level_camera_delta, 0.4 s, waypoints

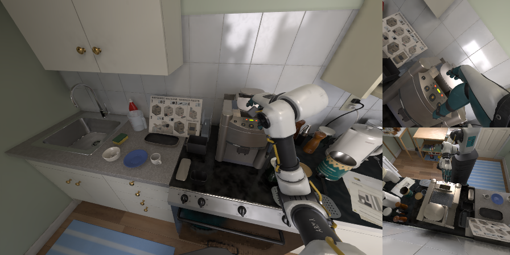R 260 275 455, 14 90 41, -14 -39 91, 96, tips 15 -11 123, 21 105 125, 4 105 125, -12 105 122, -28 103 103. Base. Camera 1576, -1 60 80, 100 1 0

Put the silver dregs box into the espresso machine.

R492500500499499500499t500500501i500500500m500500500r500500500l500500500 B560597543
